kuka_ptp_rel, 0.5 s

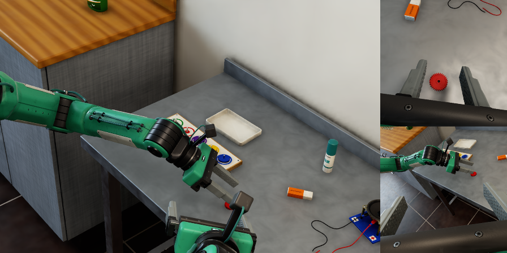R joints 57 21 -23 96 -77 89 -23, 591 -51 334, -12 92 -37, 98 5 -20, 110. L joints 18 47 -23 117 27 -60 -149, 639 317 54, 79 -11 -60, -14 -99 0, 48. Torso joints 579. Camera 598 -798 1093, -4 79 -61, 100 8 3

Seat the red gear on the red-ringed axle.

L: PTP_REL {A1 0.16, A2 -0.84, A3 -0.72, A4 -0.60, A5 -0.84, A6 0.37, A7 -0.17}
